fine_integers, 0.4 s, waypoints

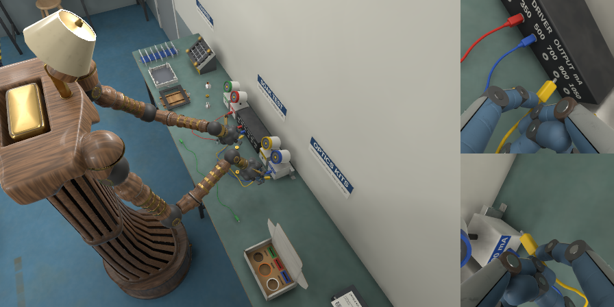R 769 -217 123, 56 -20 -80, -76 26 -60, 0, tips 0 19 152, 11 0 176, 0 -23 109, -10 0 175. L 768 100 116, 57 16 -80, 78 21 59, 0, tips 0 -19 149, 10 0 175, 0 24 109, -10 -1 175. Base. Camera 208 -1045 1688, 24 54 -80, 90 -43 -2
76897,-21669,12272,-15607,21796,-7248,0,0,1866,15225,1058,-8,17557,-2,-2331,10902,-1022,21,17463,76847,9971,11550,16279,21228,7082,0,0,-1880,14908,1050,-35,17461,1,2411,10873,-1049,-146,17489,0,0,0

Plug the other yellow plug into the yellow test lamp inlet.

77219,-22464,8745,-16242,21075,-7029,0,0,2394,14644,241,-4,17042,-2,-2573,11345,-154,17,16904,77686,4750,6325,18021,19847,6108,0,0,-2365,14408,300,-64,16969,2,2555,11290,-129,-165,16925,-2,-1,-2
